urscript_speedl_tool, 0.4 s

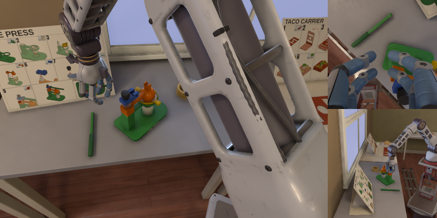R -192 509 478, 0 100 0, 42 0 91, 19, tips 18 -18 146, 18 18 146, -18 18 147, -18 -18 146. Base. Camera 1565, 5 76 64, 100 -6 0

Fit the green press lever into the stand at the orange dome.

speedl(in_tool([0.079, -0.053, 0.183, 0.01, -0.01, 1.31]), a=5)
rq_move(214)
set_thumb([0.000, 0.000, 0.000])
set_index([0.000, 0.000, 0.000])
set_middle([0.000, 0.000, 0.000])
set_ring([0.000, 0.000, 0.000])
set_base([0.000, 0.000, 0.000])
